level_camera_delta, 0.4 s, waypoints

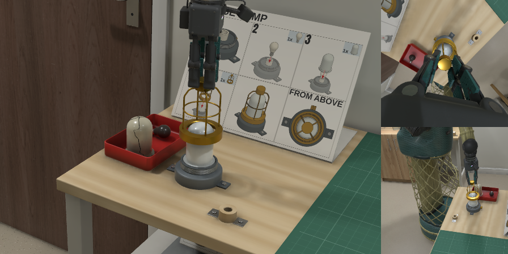R 46 448 1145, 0 100 0, -18 0 -98, 29. Camera 678, 2 44 90, 100 -5 0

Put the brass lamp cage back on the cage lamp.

R500554500500500500494
